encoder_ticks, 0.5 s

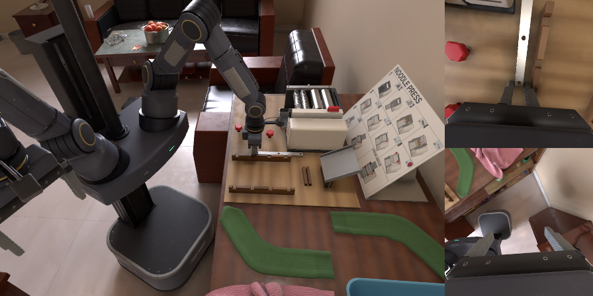R joints 49 1 36 80 -20 94 -16, 363 -406 394, 0 0 -100, 0 -100 0, 110. L joints -26 51 -43 109 25 29 1, 439 229 24, 0 0 -100, 43 -90 0, 22. Torso joints 509. Base. Camera 766 -461 786, -41 59 -69, 85 52 -6
2609,2055,2453,2963,1823,3116,1866,110,1748,2634,1561,3285,2333,2383,2054,22,509,0,0,2048

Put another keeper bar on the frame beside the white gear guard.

2609,2054,2452,2964,1823,3116,1865,110,1733,2620,1548,3288,2325,2397,2060,6,509,0,0,2048
